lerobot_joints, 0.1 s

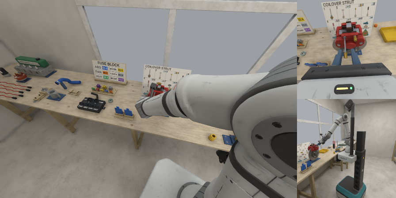R joints -66 9 132 -91 36 -54, 375 385 291, 75 23 -62, 30 -95 0, 28. Torso joints 515. Base. Head 31 48. Camera -9 191 765, 58 34 -74, 51 -86 0
{"j1.pos": -65.9, "j2.pos": 9.4, "j3.pos": 131.7, "j4.pos": -91.0, "j5.pos": 35.9, "j6.pos": -53.6, "grip.pos": 25, "t1.pos": 515.2, "forward.pos": 0.0, "left.pos": 0.0, "turn_left.pos": 0.0, "pan.pos": 30.7, "tilt.pos": 47.6}

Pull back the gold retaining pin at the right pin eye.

{"j1.pos": -61.6, "j2.pos": 8.1, "j3.pos": 130.9, "j4.pos": -89.2, "j5.pos": 32.3, "j6.pos": -58.9, "grip.pos": 25, "t1.pos": 515.1, "forward.pos": 0.1, "left.pos": 0.0, "turn_left.pos": 0.0, "pan.pos": 30.7, "tilt.pos": 47.6}
